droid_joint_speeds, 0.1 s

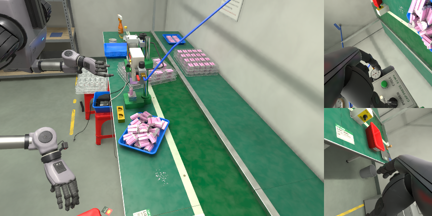R joints -47 26 122 -35 -71 63, 189 -479 171, -19 -40 -90, 77 -62 12, 96, tips 15 -12 123, 26 105 124, 5 106 125, -16 106 122, -40 102 103. L joints -42 2 131 -106 23 20, 352 156 348, 96 24 -15, -24 97 2, 51, tips 15 -1 124, 25 -92 126, 5 -44 74, -11 -40 66, -27 -38 59. Torso joints 572. Base. Camera 419 -916 912, 19 77 -61, 98 -17 8

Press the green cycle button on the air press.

[0.02, -0.05, 0.00, -0.02, 0.01, -0.04, 0.00, 0.000, 0.000, 0.000, 0.000, 0.000, 0.000, 0.000, 0.000, 0.000, 0.000, 0.000, 0.000, 0.000, 0.000, 0.000, 0.44, 0.68, 0.10, -1.33, -0.28, 1.95, 0.47, 0.000, 0.000, 0.000, 0.000, 0.000, 0.000, 0.000, 0.000, 0.000, 0.000, 0.000, 0.000, 0.000, 0.000, 0.000, 0.000, 0.000, 0.000, 0.00]
